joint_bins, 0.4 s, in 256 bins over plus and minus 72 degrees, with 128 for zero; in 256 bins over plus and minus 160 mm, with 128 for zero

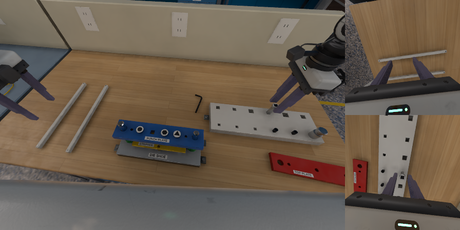R joints 99 66 -98 102 93 -90 -48, 449 -359 76, 0 0 -100, 99 -11 0, 38. L joints 119 81 -117 102 -85 91 -76, 400 462 88, 0 0 -100, 99 -10 0, 73. Torso joints 342. Camera 141 3 448, 56 2 -83, 4 -100 0

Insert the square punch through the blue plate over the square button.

128 128 128 128 128 128 128 0 128 128 128 128 128 128 128 145 128
